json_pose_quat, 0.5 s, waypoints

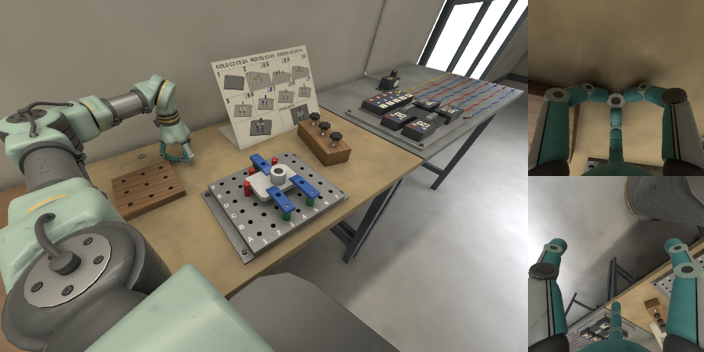R 417 -173 284, 0 0 -100, 0 100 0, 142, tips 0 -82 147, 71 41 147, -71 41 147. L 341 655 -1, 0 0 -100, 84 54 0, 23, tips 0 20 132, 17 -10 132, -17 -10 132. Base. Head 41 43. Camera 86 55 469, 55 48 -68, 66 -75 0
{"right": {"position": [0.417, -0.173, 0.284], "rotation": [0.001, 0.000, -1.000, 0.000], "gripper": 0.142, "thumb": [0.000, -0.082, 0.147], "index": [0.071, 0.041, 0.147], "middle": [-0.071, 0.041, 0.147]}, "left": {"position": [0.341, 0.655, -0.001], "rotation": [0.002, 0.482, 0.876, 0.001], "gripper": 0.023, "thumb": [0.000, 0.020, 0.132], "index": [0.017, -0.010, 0.132], "middle": [-0.017, -0.010, 0.132]}, "base": [0.000, 0.000, 0.000], "head": [0.717, 0.750]}

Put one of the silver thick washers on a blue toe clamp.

{"right": {"rotation": [0.002, 0.000, -1.000, 0.000]}, "left": {"position": [0.340, 0.655, -0.001], "rotation": [0.000, 0.482, 0.876, 0.000], "gripper": 0.005, "thumb": [0.000, 0.008, 0.125], "index": [0.000, 0.000, 0.120], "middle": [0.001, 0.000, 0.119]}}
